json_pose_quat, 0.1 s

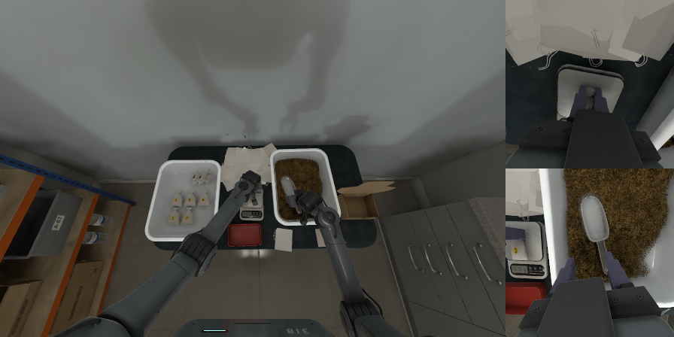R 427 -206 131, 30 5 -95, 19 -98 0, 56. L 481 4 43, 0 0 -100, -2 -100 0, 16. Base. Head 0 66. Camera 219 0 961, 41 0 -91, 0 -100 0
{"right": {"position": [0.427, -0.206, 0.131], "rotation": [0.013, -0.984, -0.093, -0.154], "gripper": 0.056}, "left": {"position": [0.481, 0.004, 0.043], "rotation": [0.002, 1.000, -0.010, -0.002], "gripper": 0.016}, "base": [0.000, 0.000, 0.000], "head": [-0.001, 1.151]}

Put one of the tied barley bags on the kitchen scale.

{"left": {"rotation": [0.003, 1.000, -0.010, -0.001], "gripper": 0.050}, "head": [0.002, 1.151]}
